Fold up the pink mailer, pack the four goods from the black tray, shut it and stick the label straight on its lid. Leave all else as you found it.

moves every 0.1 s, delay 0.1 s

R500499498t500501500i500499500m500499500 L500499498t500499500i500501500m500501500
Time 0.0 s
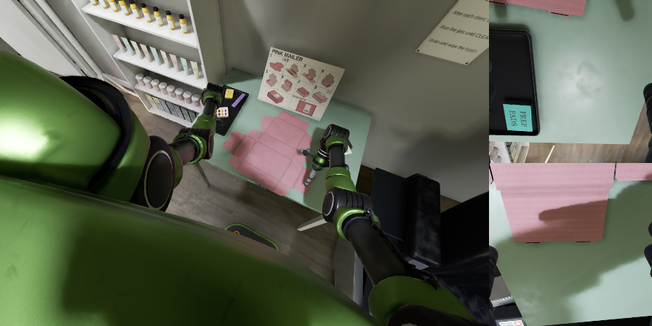C566 R582719338500600500547500588126t500425646i512574647m488574647e569633275 L456719394500600500453500412126t500575645i512426647m488426647e459635327 E528565

R503500501503497502500t500509500i500491500m500491500 L506499500501503498500t500491500i500509500m500509500
R507501504508493504500t500512500i500488500m500488500 L514499504502508494500t500488500i500512500m500512500
R511502506513489506500t500511500i500489500m500489500 L524499506503513491500t500489500i500511500m500511500
R513502507515487507500t500510499i500490499m500490499 L531498508503518488500t500489500i500511500m500511500
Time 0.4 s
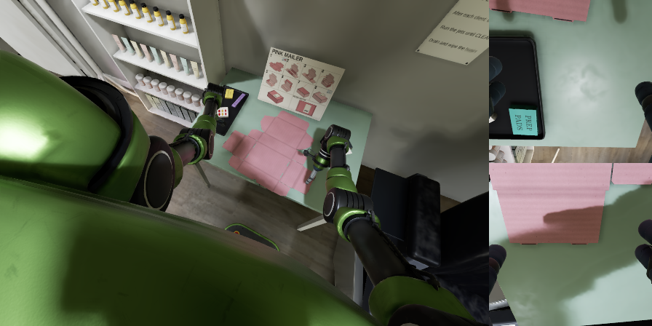C566 R583719340496600506542496590109t500436646i512562647m488562647e570634273 L459719395505600501447503415109t500564646i512438647m488438647e460635327 E528565

R513502506516486507500t500511500i500489500m500489500 L537497507504520486500t500489500i500511500m500511500
R514500505517485506500t500511500i500489500m500489500 L540497506504522486500t500489500i500511500m500511500
R514499504517484505500t500512500i500488500m500488500 L541497503504522486500t500489500i500511500m500511500
R514498503516484504500t500511500i500489500m500489500 L542496501504523486500t500489500i500511500m500511500
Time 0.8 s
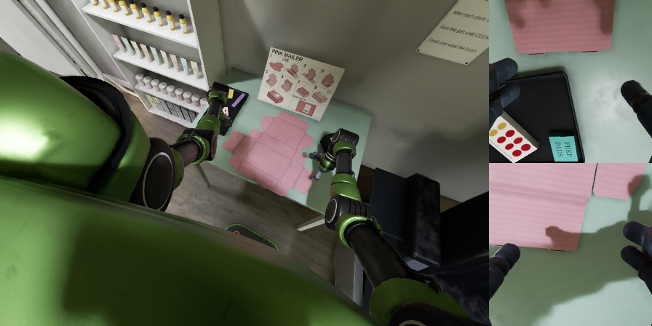C565 R587719343487597522528482594083t500449646i512549647m488549647e571638268 L471718398520598502431515430084t500551646i512450647m488450647e463635326 E528565

R513497502516484504500t500511500i500489500m500489500 L543496498504523486500t500489500i500511500m500511500
R513496500515483503500t500511500i500488500m500488500 L544495497504523486500t500489500i500511500m500511500
R513495499515483502500t500512500i500488500m500488500 L544495495504523487500t500489500i500512500m500512500
R514495497515482501500t500504499i500497499m500497499 L544494493505523487500t500499500i500501500m500501500
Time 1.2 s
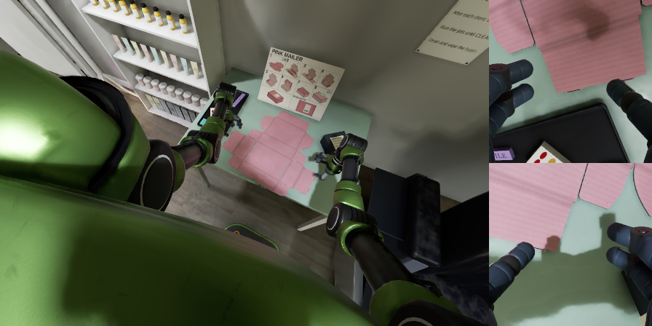C565 R591718344478591535512467594056t500463646i512536647m488536647e572640263 L486717397534594499419529450057t500538646i512463647m488463647e466637324 E528565

R513494495515482501500t500516497i500488498m500488498 L544494491505523487500t500489498i500508499m500508499
R513494493514482500500t500503500i500498500m500498500 L544494490505523488500t500495500i500505500m500505500
R513493491513481499500t500514497i500488498m500488498 L544494489505524488500t500489498i500509499m500509499
R513493490513481498500t500497501i500501501m500501501 L544493488505524488500t500479494i500518496m500518496
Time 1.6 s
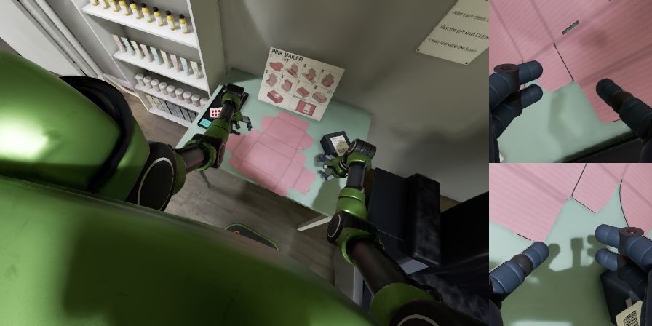C565 R595717343469585543494453588039t500472645i512529646m488529646e573643258 L500716395546589493413542473043t500530645i512470647m488470647e469638321 E528565

R513493489513481498500 L543493487505524489500t500501500i500501500m500501500
R513493488512481497500 L542493486505524489500i500496501m500496501
R513493485511481496500 L541493485505524489500
R513493484511480495500 L540494484505524489500
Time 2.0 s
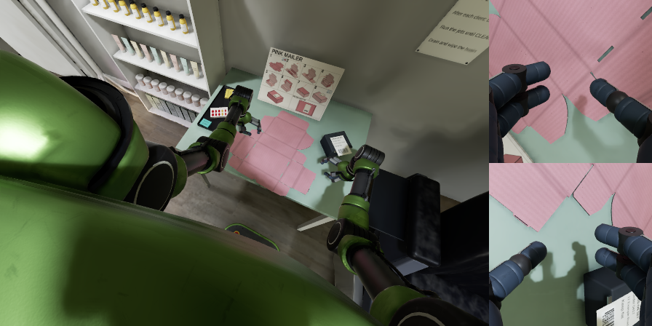C565 R598715340463580547477443579042t500470645i512529647m488529647e573645254 L512714391552584486415552496038t500528645i512473646m488473646e471639320 E528565

R513493482511480495500 L539494484505524490500i500498500m500498500
R513493481510480494500 L537495484506524490500
R513494480509481494500 L534495486506522491500
R513494481508481494500 L530496487506520492500
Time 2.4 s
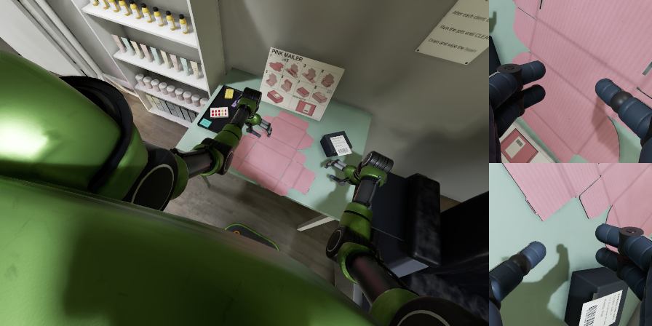C565 R603712334456577547456436563043t500470645i512530647m488530647e572648247 L526712386556579475425562523043t500531645i512470647m488470647e475639318 E528565

R510496484506485495500 L522496490505515494500
R506497490 L513497494503510496500
hold
hold
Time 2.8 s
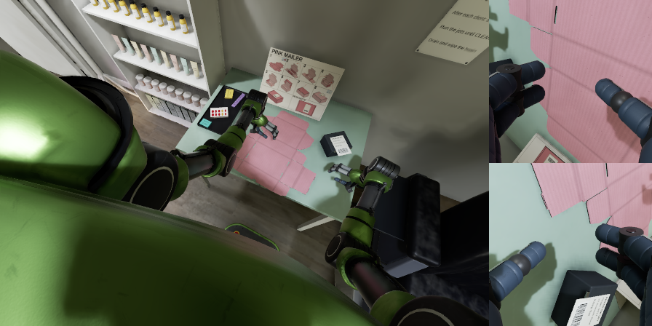C565 R605711330453576545445435553043t500470645i512530647m488530647e572649244 L531711384557577470432564536043t500531645i512470647m488470647e476639317 E528565

hold
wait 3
R499499498 L499499498
R499498498 L499498497
hold
